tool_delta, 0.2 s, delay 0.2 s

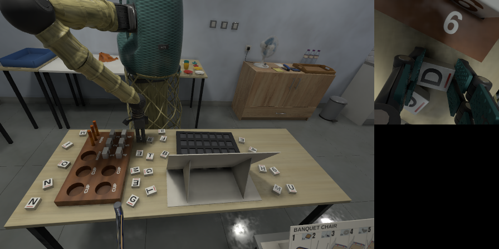R -212 679 772, 1 100 0, -28 0 96, 41. Base. Camera 705, 5 59 80, 100 -9 0

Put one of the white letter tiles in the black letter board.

R500500491500500500490 B500500500
